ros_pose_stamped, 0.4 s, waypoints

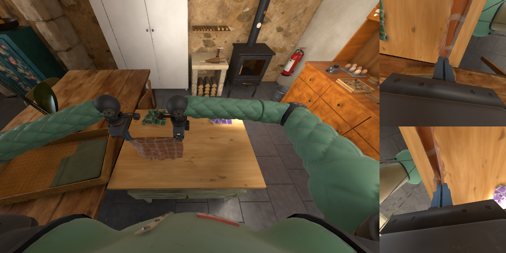R 514 50 1069, 0 1 -100, 100 0 0, 2. L 514 312 1069, 0 -1 -100, -100 0 0, 2. Base. Head 0 50. Camera 140 4 1608, 64 0 -77, 0 -100 0
right_pose: {position: {x: 0.5138, y: 0.0497, z: 1.0688}, orientation: {x: -0.709, y: -0.706, z: -0.003, w: 0.003}}
right_gripper: {position: 0.0019}
left_pose: {position: {x: 0.5136, y: 0.3119, z: 1.0688}, orientation: {x: 0.708, y: -0.707, z: 0.005, w: 0.003}}
left_gripper: {position: 0.0021}
base: {forward: 0.0000, left: 0.0000, turn_left: 0.000}
head: {pan: -0.002, tilt: 0.872}

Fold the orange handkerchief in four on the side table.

right_pose: {position: {x: 0.5148, y: 0.0480, z: 1.0680}, orientation: {x: -0.709, y: -0.705, z: 0.000, w: 0.000}}
right_gripper: {position: 0.0003}
left_pose: {position: {x: 0.5150, y: 0.3141, z: 1.0680}, orientation: {x: 0.708, y: -0.706, z: 0.002, w: 0.000}}
left_gripper: {position: 0.0015}
